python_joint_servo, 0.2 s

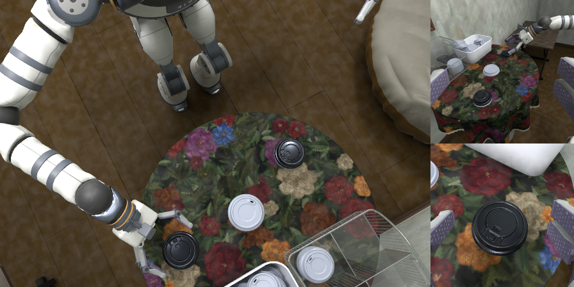R joints 85 68 119 101 72 38 0, 587 -294 760, 72 34 -60, 49 -86 11, 110. L joints 152 105 88 140 -43 -44 153, 331 190 1013, 51 -83 -22, -85 -52 -4, 120. Torso joints 340. Camera 577 -171 1663, -18 8 -98, 48 88 -1
right.servo_j([1.479, 1.183, 2.075, 1.755, 1.256, 0.658, -0.003])
right.gripper.move(0.110)
left.servo_j([2.659, 1.840, 1.539, 2.438, -0.754, -0.769, 2.670])
left.gripper.move(0.120)
torso.move(0.340)

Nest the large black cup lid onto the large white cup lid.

right.servo_j([1.457, 1.134, 2.048, 1.700, 1.215, 0.613, 0.000])
right.gripper.move(0.107)
left.servo_j([2.659, 1.840, 1.538, 2.437, -0.753, -0.768, 2.669])
